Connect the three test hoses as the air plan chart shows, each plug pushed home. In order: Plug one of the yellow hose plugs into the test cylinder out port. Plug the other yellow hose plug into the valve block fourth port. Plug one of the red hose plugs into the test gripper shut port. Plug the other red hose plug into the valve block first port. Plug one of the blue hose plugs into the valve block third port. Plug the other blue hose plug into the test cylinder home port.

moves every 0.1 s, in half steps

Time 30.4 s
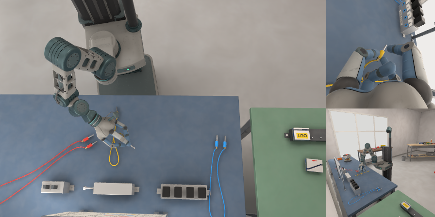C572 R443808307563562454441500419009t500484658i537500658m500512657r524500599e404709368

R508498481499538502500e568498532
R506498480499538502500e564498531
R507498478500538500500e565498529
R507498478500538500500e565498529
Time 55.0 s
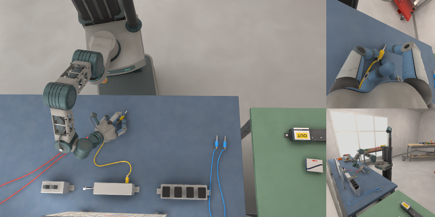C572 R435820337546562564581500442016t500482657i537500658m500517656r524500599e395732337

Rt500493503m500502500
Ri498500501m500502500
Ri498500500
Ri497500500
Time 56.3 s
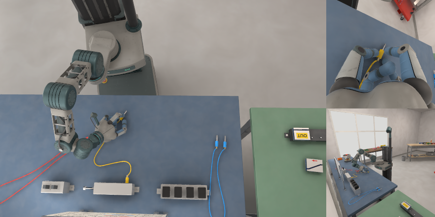C572 R435820337546562564581500442020t500480657i527500658m500519656r524500599e395732337

R499504504498492499500
R501504503500494500500t500492503
hold
Rt500492504
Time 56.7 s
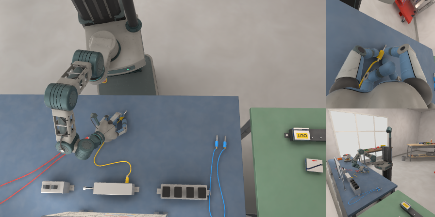C572 R435820337543562566584500445020t500480657i526500658m500519656r524500599e396733336

hold
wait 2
Rt500495502i506500500m500495500
Rt500507501
Ri506500500m500495500
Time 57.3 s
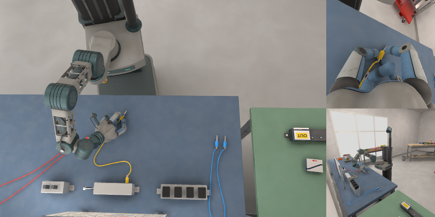C572 R434819337543562566584501445015t500482658i530500658m500516656r524500599e396733336

Rt500507501i507500500m500494499
Rt500508499i505500500m500493498
Rt500511497m500493498
Rt500513494m500492497
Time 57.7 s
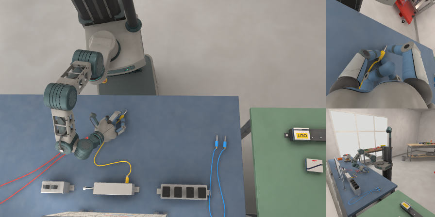C572 R434819338543562566584501445008t500488660i536500658m500515657r524500599e396733337

Rt500511494
Rt500505496
Rt500501497
Rt500499498
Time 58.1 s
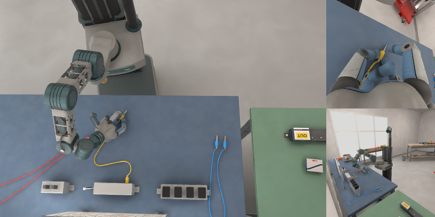C572 R434819338543562566584501445009t500487658i537500658m500514657r524500599e396733336

Rt500501497
Rt500502500
Rt500502500
R498502499m500495498
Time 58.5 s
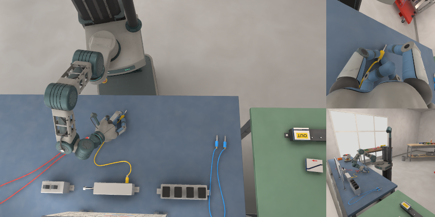C572 R435819338543562566584500445009t500486658i537500658m500513657r524500599e397733336

hold
R500502500
R500500500m500494497
Rt500501500
R500498500t500501499
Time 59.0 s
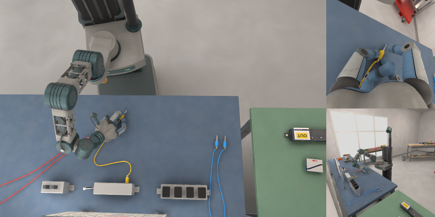C572 R435819338543562566584500445009t500485658i537500658m500513657r524500599e396732337

Rt500502499
R500496500m500496498
R500492500
R500486500
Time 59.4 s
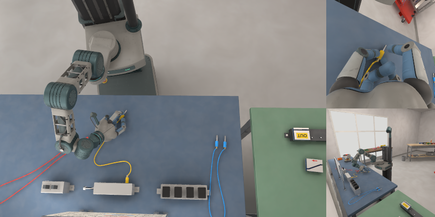C572 R435818338543562566584500445009t500484659i537500658m500512657r524500599e396732337

R500478500
R500466500
R500460500
R500474500
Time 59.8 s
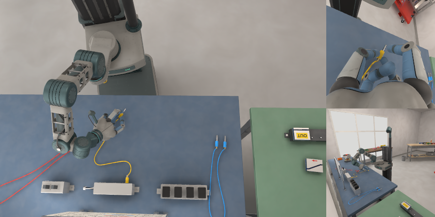C572 R435811337543562565583500445009t500484659i537500658m500512657r524500599e397729339

hold
R500500500
hold
hold
hold
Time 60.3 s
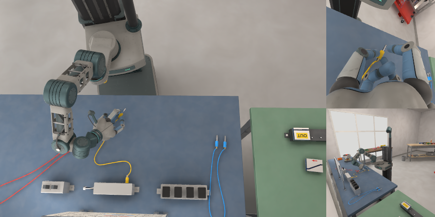C572 R435811337543562566584500445009t500484659i537500658m500512657r524500599e397730339

R506500495500508500500
R512500489500518500500
R518498484500528500500
R523498480500534500500
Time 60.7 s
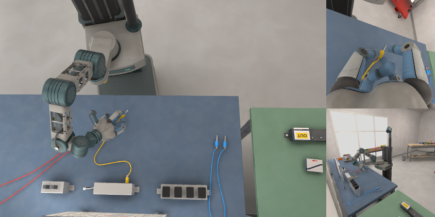C572 R437811335550562560577500436009t500484659i537500658m500512657r524500599e396728340

R525498478500538500500
R525498478500538500500
R525496478498538499500
R526498479500538500500
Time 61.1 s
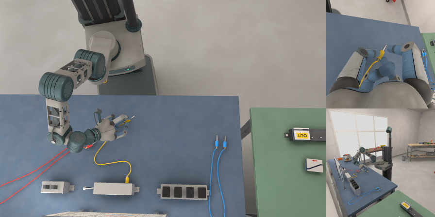C572 R443810330565562544556500417009t500484659i537500658m500512657r524500599e395724344

R527498477500538500500
R527498477500538500500
R526496479499538502500
R526498479499538502500
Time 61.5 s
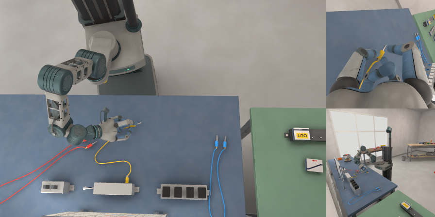C572 R448810326574562527534501406009t500484659i537500658m500512657r524500599e396719349

R526498479500538500500
R527498477498538499500
R527496477498538499500
R528498480500538500500
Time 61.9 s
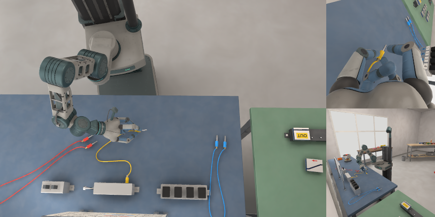C572 R455809320578562503503500400009t500484659i537500658m500512657r524500599e399715355

R529498479500538500500
R529498479500538500500
R531498480500538500500
R531498480500538500500
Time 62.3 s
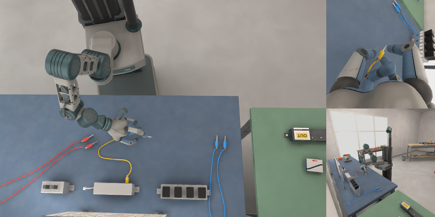C572 R461809314576562481475500403009t500484659i537500658m500512657r524500599e405712360

R529498479499538502500
R530496477499538502500e561488532
R529496479500536500500e577494536
R531500483500534500500e579498537
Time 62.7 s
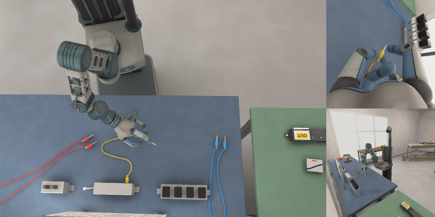C572 R467808309568562461450500413009t500484659i537500658m500512657r524500599e418709366

R531500483499536502500e572496539
R529498479499538502500e570494540
R530498477500538500500e571496541
R533498476500538500500e575498543
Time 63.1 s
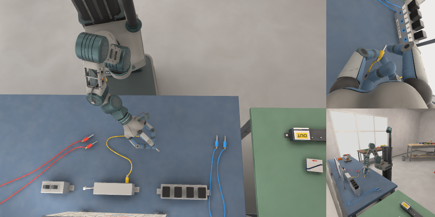C572 R474808304555562445429500430009t500484659i537500658m500512657r524500599e433709374

R535498478499538502500e576500544
R533498476499538502500e576502544
R533498476499538502500
R533498476500540500500
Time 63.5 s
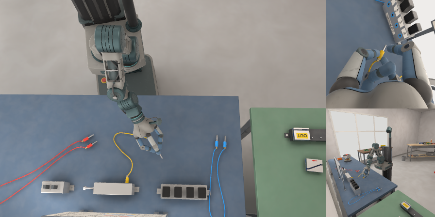C572 R480808299538562432413500451009t500484659i537500658m500512657r524500599e448709383

R534498475502540501500
R534496475501538503500
R534496475499538502500
R535496473499540502500
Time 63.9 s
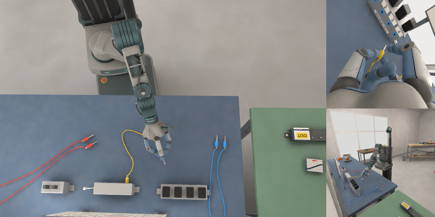C572 R486807294518562424403501477009t500484659i537500658m500512657r524500599e462712388

R534502465499538502500
R531510454499534502500
R519518447499524502500
R508520450500512500500
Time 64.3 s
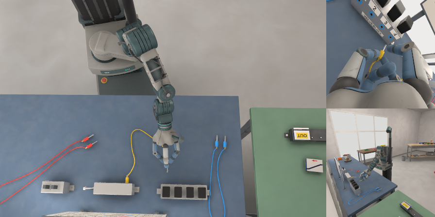C572 R492809285500562422400500500009t500484659i537500658m500512657r524500599e474719384

R501514467500504500500
R500506486
hold
hold
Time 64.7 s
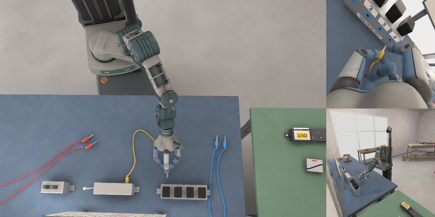C572 R492811280499562422400500502009t500484659i537500658m500512657r524500599e475722380

hold
hold
R497500483
R496500466
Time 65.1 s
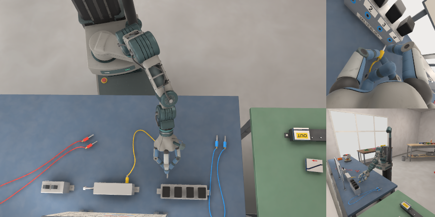C572 R492811279499562422400500502009t500484659i537500658m500512657r524500599e475722379

R496502466
R501500477
R501498484
R499500487
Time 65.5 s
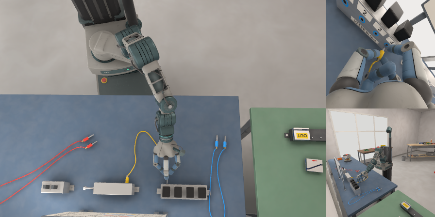C572 R492811273499562422400500502009t500484659i537500658m500512657r524500599e474724375

R497500486
R499500487
hold
hold
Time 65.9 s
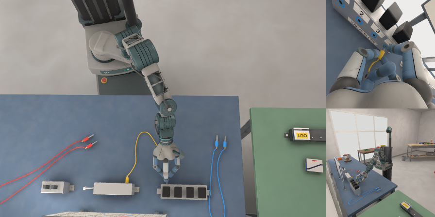C572 R491811271499562422400500502009t500484659i537500658m500512657r524500599e474725373

R499502497
R501508496
R499508497
hold
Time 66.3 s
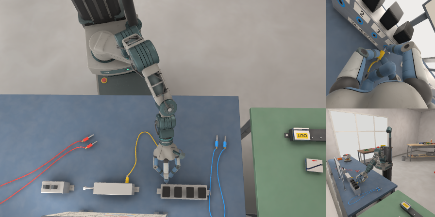C572 R492812271499562422400500502009t500484659i537500658m500512657r524500599e474725373

hold
hold
R499504502
R501508506500502500500
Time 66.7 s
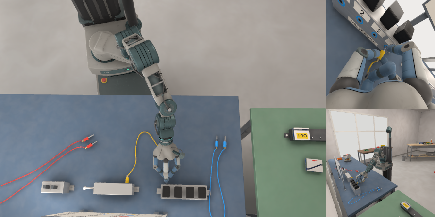C572 R491812271499562422400500502009t500484659i537500658m500512657r524500599e474725373

R502510508
R504510512
R502508516502500501500
R502504516
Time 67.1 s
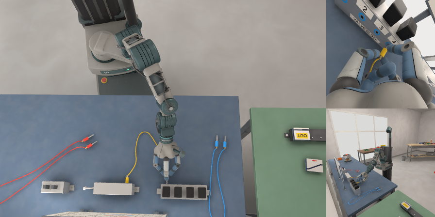C572 R492814273498562422400500503007t500485658i537500658m500512656r524500599e475726374

hold
hold
Rm500497499
hold
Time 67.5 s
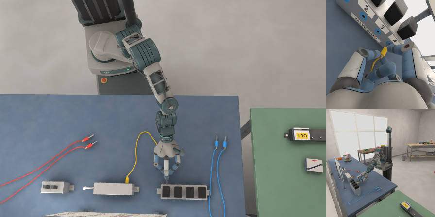C572 R492814274498562422400500503005t500486658i537500658m500510656r524500599e475725374

Rm500496498
hold
Rm500496498
hold
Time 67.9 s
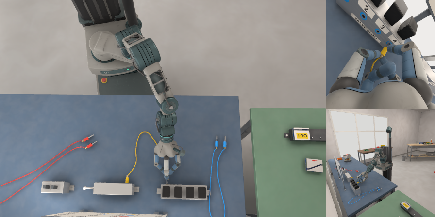C572 R492814274498562422400500503004t500486658i537500658m500509655r524500599e475725374

Rm500496498
hold
hold
Rt500508499i490500500m500501504
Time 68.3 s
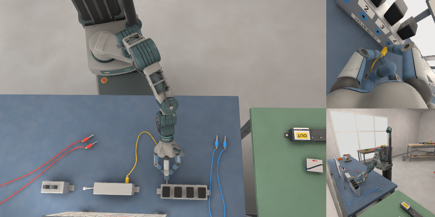C572 R492814274498562422400500503004t500486658i536500658m500509655r524500599e475725374

Rt500513498m500498502
Rt500516497m500496502
Rt500513495m500495500
Rt500507495i497500500m500492497
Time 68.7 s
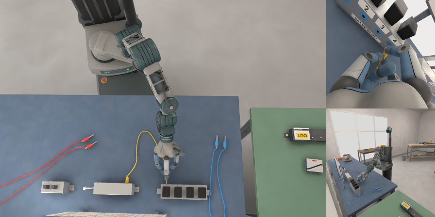C572 R492814274498562422400500503000t500497657i528500658m500512661r524500599e475725374

Rt500500495i495500499m500490494
hold
Rt500492502i497500499m500499497
Rt500489504i495500498m500503498
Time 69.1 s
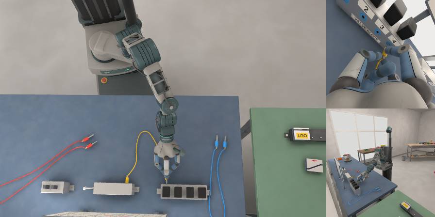C572 R492813274498562421400500503000t500493656i528500658m500510659r524500599e475725374

Rt500491504i494500497m500504498
Rt500500501i492500497m500499497
Rt500505499i493500498m500495497
Ri500500501m500496500
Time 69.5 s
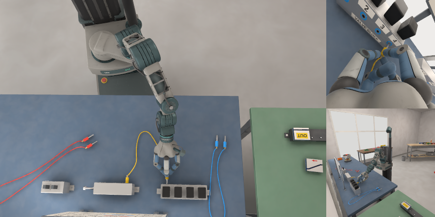C572 R492814274498562422400500503006t500488659i521500656m500512656r524500599e475725374

R500498500t500506498i504500502m500495501
R498492499t500508497m500492500
R499488497t500509495i503500501m500490499
Rt500510494m500489497
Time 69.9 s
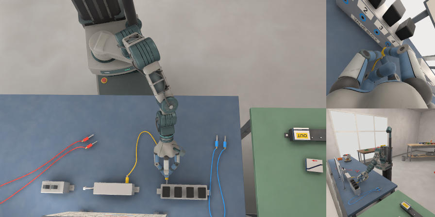C572 R492812274498562422400500503003t500490658i525500657m500512660r524500599e475725375

R499496497t500510493m500487494
R500498490i501500500m500487492
R500500483
R501500477
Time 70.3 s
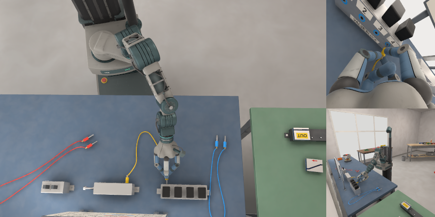C572 R492812273497563422400500503002t500491656i526500657m500512659r524500599e475725374

R500498476t500500501m500497497
R499498480t500499502m500495495
Rt500500503
R495498489t500502502m500492494
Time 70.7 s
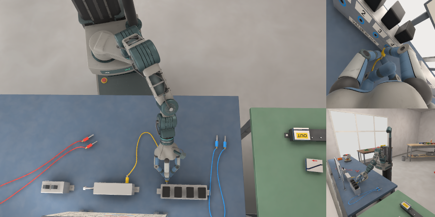C572 R492812271498563422400500502005t500489660i526500657m500512657r524500599e475726373

Rt500503500m500490494
R496496488t500506496m500487495
R496496481
R497496472
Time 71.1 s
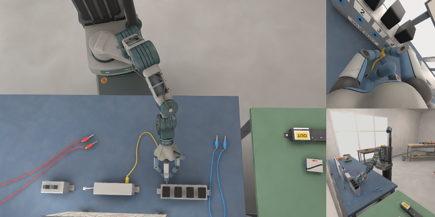C572 R492813270498563423400499503004t500486660i526500657m500509657r524500599e475726372

R499494463t500507494m500499502
R499494458t500511492
R498494464t500514490m500497501
R492496490t500514491m500489496
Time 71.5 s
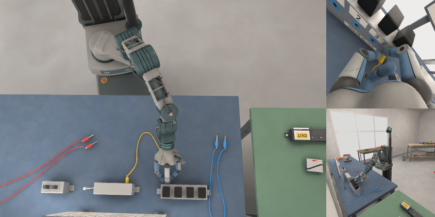C572 R493813266498563422400500502008t500490656i523500656m500517662r524500599e475728369

R493494500t500514493i507500503m500486494
R491494506t500514495i511500505
R492494512t500500503i505500502
R492496516i506500502
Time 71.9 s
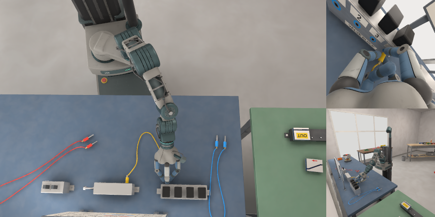C572 R492812267498562422400500503009t500488660i527500658m500515662r524500599e475727370

Ri506500501
Rt500507497i501500500
Rt500512493i498500499
R499498504t500516489i497500499
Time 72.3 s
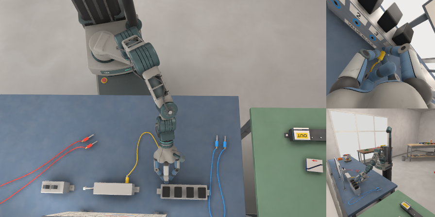C572 R492812268498562422400500503008t500486660i529500658m500513661r524500599e474727371

hold
hold
Rt500505499i499500500
Rt500507498
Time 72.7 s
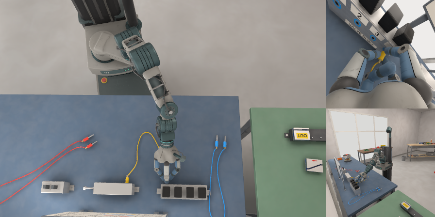C572 R492812268498562422400500503009t500487659i527500658m500514661r524500599e475727371

Rt500495499m500503501
Rt500488496m500506501
Rt500485497m500508501
Rt500489498m500504499
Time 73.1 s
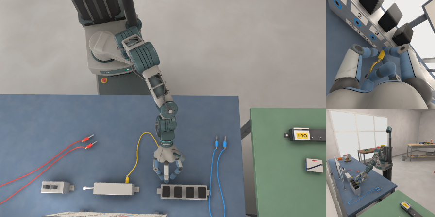C572 R492812269498562422400500503027t500474656i527500658m500520662r524500599e474726371

Rt500500501m500501498
Rt500506502m500499497
Rt500507502m500499497
Rm500500498
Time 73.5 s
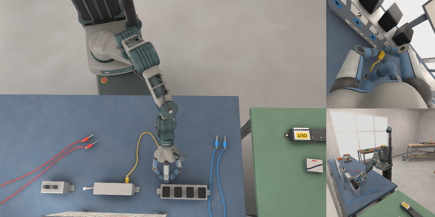C572 R492812268498562422400500503023t500478658i527500658m500520659r524500599e474726371

Rt500502500
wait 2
R499500512
R500502522
R500500517
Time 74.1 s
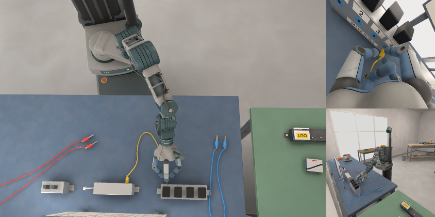C572 R492812271498562422400500503021t500480658i527500658m500520658r524500599e475726373

hold
hold
hold
Rt500511499m500490499
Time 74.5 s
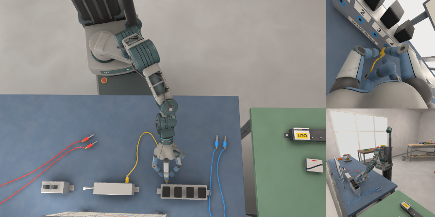C572 R492812271498562422400500503021t500480658i527500658m500520658r524500599e475725373

Rt500512499m500488498
Rt500510499
Rt500507499m500494499
Rt500509497m500491497
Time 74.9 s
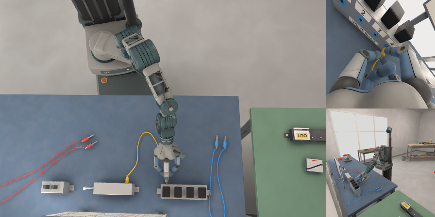C572 R492812272498562422400500503004t500489658i527500658m500512658r524500599e475725373

Rt500511495m500486495
Rt500513493m500482492
R498500499t500514491m500479488
Rt500516489m500479487
Rt500517487
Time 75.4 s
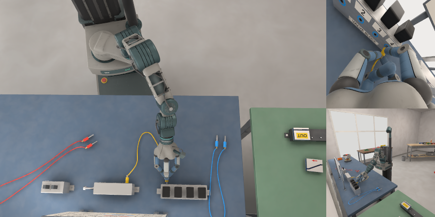C572 R492812272498562422400500503002t500490658i527500658m500511659r524500599e475725373

hold
hold
R500498493
R500498483
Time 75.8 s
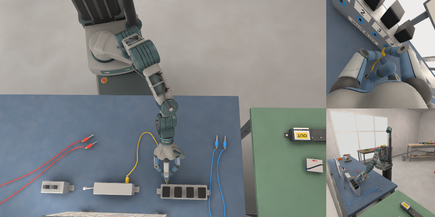C572 R492812271497563422400500503002t500490656i527500658m500511658r524500599e475726373

R500498476t500503500m500496497
R499498470t500504501m500493495
R498496464t500506501m500489494
R493496457t500508499m500486492
